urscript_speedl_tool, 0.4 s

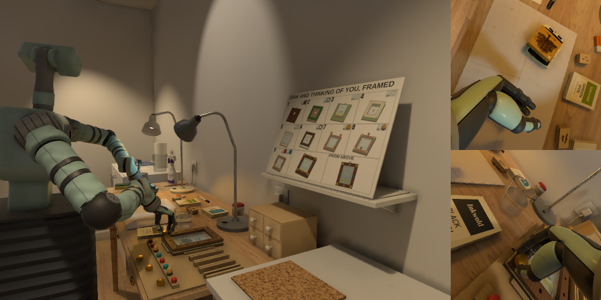R -230 399 1036, 0 100 0, 80 0 60, 15, tips 8 24 104, 20 50 105, 4 53 105. L -357 333 1387, 88 42 23, 47 -85 -24, 13, tips 10 -16 105, 17 -43 105, 3 -42 105. Base. Camera 445, 0 9 100, 100 1 0

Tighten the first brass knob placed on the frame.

speedl(in_tool([-0.002, 0.001, -0.006, 0.00, 0.00, 0.00]), a=5) # right
rq_move(188) # right
set_thumb([-0.001, -0.022, 0.003]) # right
set_index([0.002, 0.020, 0.002]) # right
set_middle([0.000, 0.015, 0.002]) # right
speedl(in_tool([0.000, 0.000, 0.000, 0.00, 0.00, 0.00]), a=5) # left
rq_move(213) # left
set_thumb([0.000, 0.000, 0.000]) # left
set_index([0.000, 0.000, 0.000]) # left
set_middle([0.000, 0.000, 0.000]) # left
set_base([0.000, 0.000, 0.000])
